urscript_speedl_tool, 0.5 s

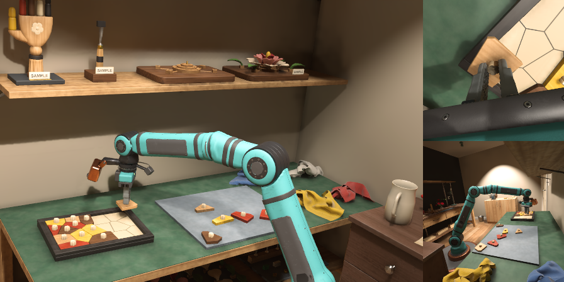R -241 804 1695, 1 100 0, 0 0 -100, 17. Camera 896, 3 30 95, 99 -10 0

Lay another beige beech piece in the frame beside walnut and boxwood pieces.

speedl(in_tool([-0.123, 0.056, 0.031, -0.01, -0.01, 0.11]), a=5)
rq_move(255)
